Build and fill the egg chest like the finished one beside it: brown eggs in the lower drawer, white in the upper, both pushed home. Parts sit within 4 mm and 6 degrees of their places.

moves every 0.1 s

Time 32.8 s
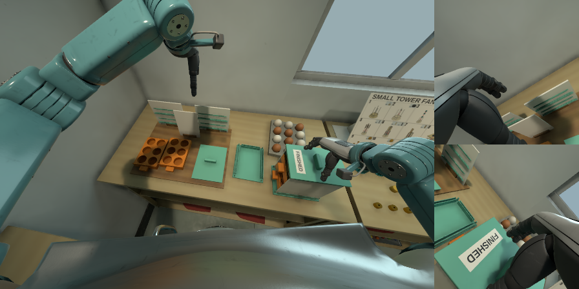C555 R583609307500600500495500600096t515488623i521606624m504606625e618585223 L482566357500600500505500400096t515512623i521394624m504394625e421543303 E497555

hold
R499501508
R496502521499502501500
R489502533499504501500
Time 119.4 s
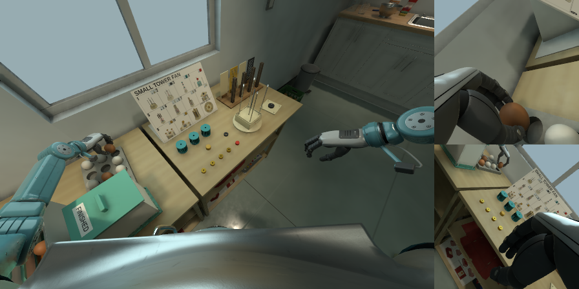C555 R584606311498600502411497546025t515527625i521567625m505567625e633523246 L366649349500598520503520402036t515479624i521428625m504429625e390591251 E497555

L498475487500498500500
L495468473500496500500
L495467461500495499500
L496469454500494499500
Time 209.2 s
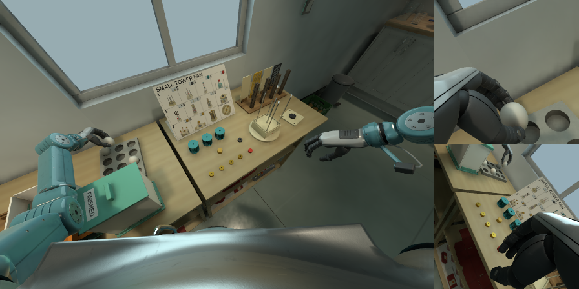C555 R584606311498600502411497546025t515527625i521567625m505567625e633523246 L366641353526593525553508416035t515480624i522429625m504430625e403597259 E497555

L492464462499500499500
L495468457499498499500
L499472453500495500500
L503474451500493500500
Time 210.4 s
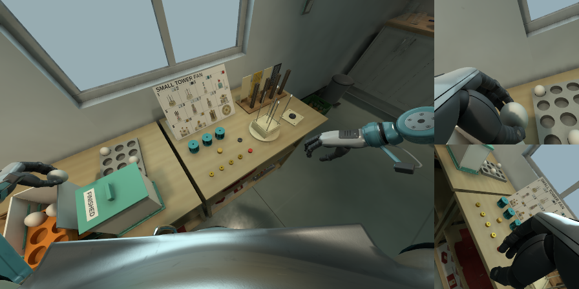C555 R584606311498600502411497546025t515527625i521567625m505567625e633523246 L369610293516593532577508437035t515480624i522429625m504430625e416608214 E497555

L503496450499489500500e516491453
L502501455500490499500e515486450
L501507461500491499500e522488461
L502511466500492500500
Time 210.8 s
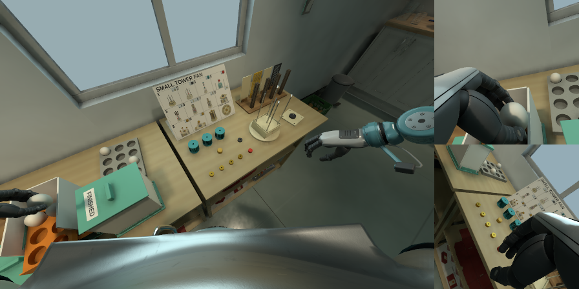C555 R584606311498600502411497546025t515527625i521567625m505567625e633523246 L370609276512593534585508448035t515480624i522429625m504430625e424603195 E497555

L503517471500492500500
L504522477500492500500t501490498i499507499m500502499
L504525484500493500500t501492499i499506499e530496490
L504526490500494500500m500502500e522493488
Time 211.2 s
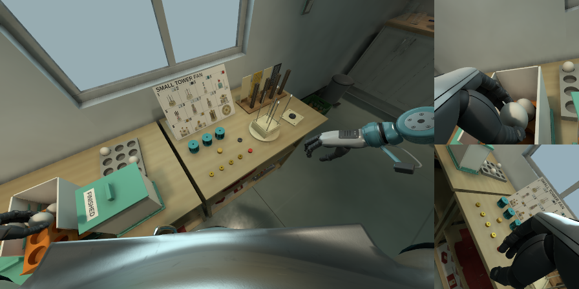C555 R584607311498600502411497546025t515527625i521567625m505567625e633523246 L371618264508593536591508459036t515480624i521429626m504430625e438602189 E497555

L502525495500496500500e512492488
L501522499e504493489
L500513500e500496493
L500505500e499498497
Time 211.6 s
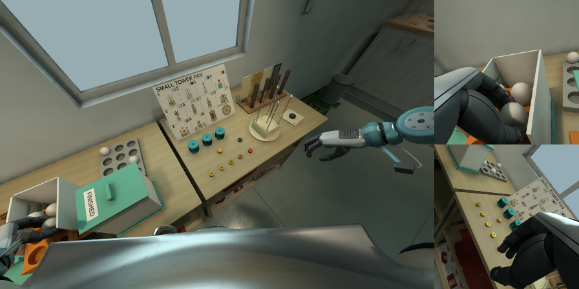C555 R584606311498600502411497546025t515527625i521567625m505567625e633523246 L372627263506593536592508462036t515480625i521429626m504430625e441599185 E497555

hold
hold
hold
L500503500
L500505500e498497496
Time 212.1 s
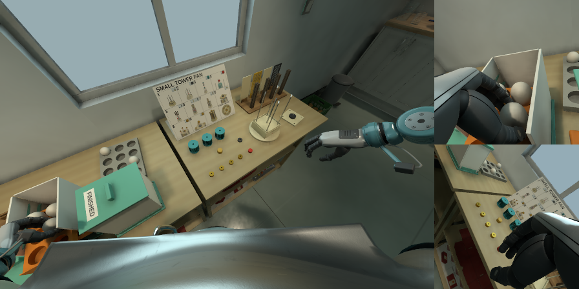C555 R584606311498600502411497546025t515527625i521567625m505567625e633523246 L372628263506593536592508462036t515480625i521429626m504430625e441599185 E497555

L501505500e496495493
L500504500t500494499i500505499m500501499e495495493
Lt500498500i500502500m500501500e495495494
Lt500501500i500499500m500499500e495495494
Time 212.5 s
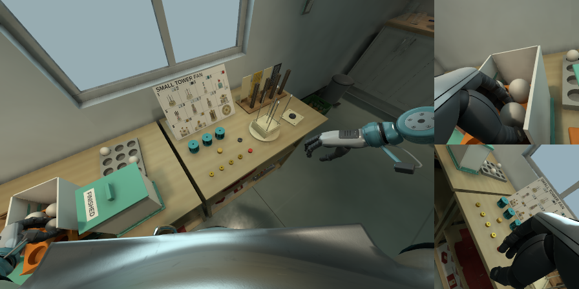C555 R584606311498600502411497546025t515527625i521567625m505567625e633523246 L372630263506593536592508462036t515481625i521429626m504430625e439597182 E497555

Lt500501500i500498500
Lt500502500i500498500m500498500
Lt500502500i500498500m500497500
Lt500503500i500497500m500496500
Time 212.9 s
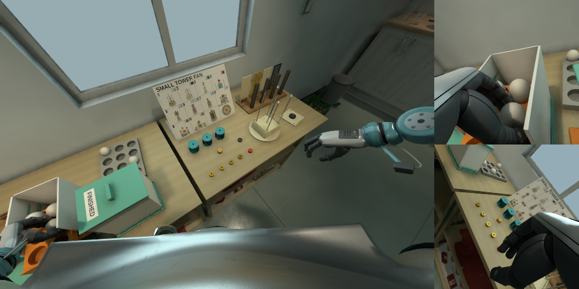C555 R584607311498600502411497546025t515527625i521567625m505567625e633523246 L372630263506593536592508462040t515482625i521426626m504428626e439596182 E497555

Lt500501500m500496500
hold
Lt500499500
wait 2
L500489500e490493492
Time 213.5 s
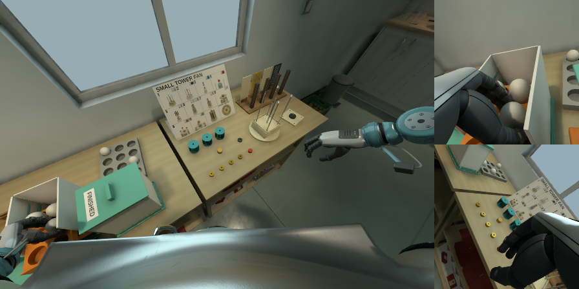C555 R584606311498600502411497546025t515527625i521567625m505567625e633523246 L372630263506593536592508462045t515483625i521424626m504424626e439596181 E497555

L500478500e483488487
L498476502501499502500e487492492
L495480505501498505500e495500500
L492483510501496507500e493505506
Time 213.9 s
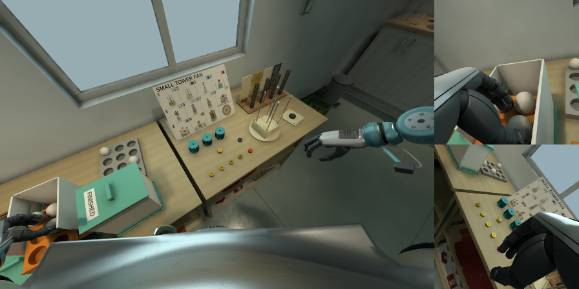C555 R584607311498600502411497546025t515527625i521567625m505567625e633523246 L371621264503593537592512464045t515483625i521424626m504424626e434594179 E497555

L490485516502495508500e488507510
L489487525501493508500e480511517
L490488533500492508500e472515526
L495490539498491507500e470519536
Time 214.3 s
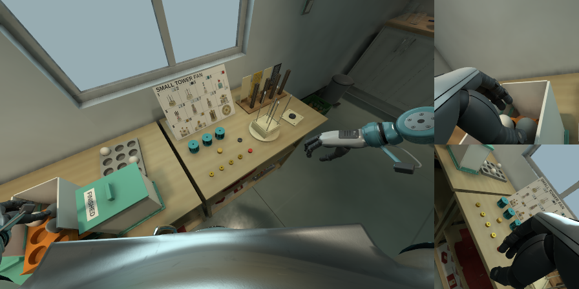C555 R584606311498600502411497546025t515527625i521567625m505567625e633523246 L366615274488592538594523473045t515483625i521424626m504424626e426598186 E497555

L500494542496491505500e476523549
L507500545494490503500e484525563
L514506548491490500500e490523571
L522511549489491498500e496517573
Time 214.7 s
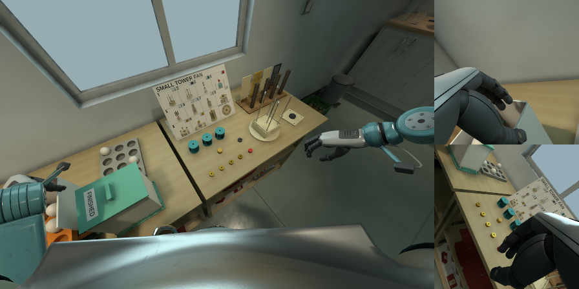C555 R584606311498600502411497546025t515527625i521567625m505567625e633523246 L368615292480594527596525484045t515483625i521424626m504424626e418608211 E497555

L527516548488492496500e503510569
L530520546488494495500e509505564
L532521544488495494500t500502500i500498500m500498500e513500560
L532522543488496493500t500504500i500496500m500496500e515496555
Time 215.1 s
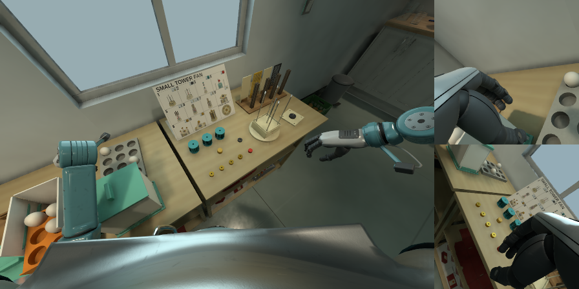C555 R584606311498600502411497546025t515527625i521567625m505567625e633523246 L379622309483598510598518490045t515483625i521424626m504424626e421610239 E497555

L531524543488498493500e516492552
L528527542488499494500e516489548
L525531541489500495500
L518534538489502496500
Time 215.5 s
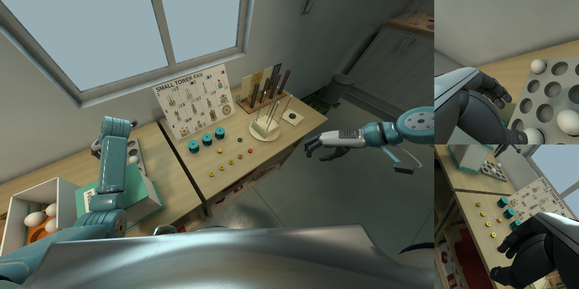C555 R584606311498600502411497546025t515527625i521567625m505567625e633523246 L393634328492599490599507491052t515487625i521420626m504420626e428606260 E497555

L511536533489503496500
L504534522492503496500
L500530512494504497500
L499518505
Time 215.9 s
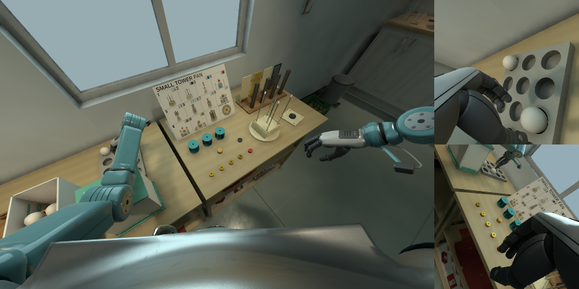C555 R584606311498600502411497546025t515527625i521567625m505567625e633523246 L396648338496597476599501486052t515487625i521420626m504420626e430599273 E497555

hold
L500501500
hold
hold
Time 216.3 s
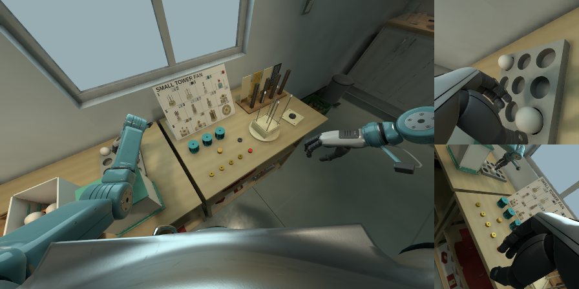C555 R584606311498600502411497546025t515527625i521567625m505567625e633523246 L396650339496597476599500485052t515487625i521420626m504420626e430598273 E497555

hold
L500509499
L499517499
L499521499
